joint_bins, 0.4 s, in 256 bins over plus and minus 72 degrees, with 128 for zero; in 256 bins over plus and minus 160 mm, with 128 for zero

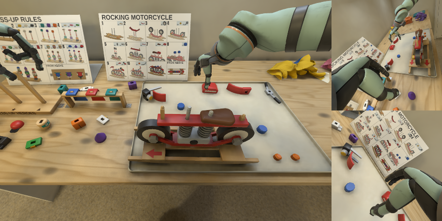R joints 134 59 -114 94 -103 50 -141, 650 -124 153, -1 -1 -100, 96 26 -1, 66, tips 13 0 105, 18 78 105, 3 78 105. L joints 103 99 -62 96 164 -92 15, 500 299 285, -24 -24 -94, -71 71 0, 22, tips 13 -15 104, 12 -63 105, 6 -36 62. Torso joints 114. Base. Head 0 31. Camera 246 1 449, 65 0 -76, 0 -100 0

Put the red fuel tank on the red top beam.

110 117 126 95 128 124 132 208 128 128 128 128 128 128 128 128 128 128 128 128 128 128 128 128 72 128 128 128 128 128 128 128 128 128 128 128 128 128 128 128
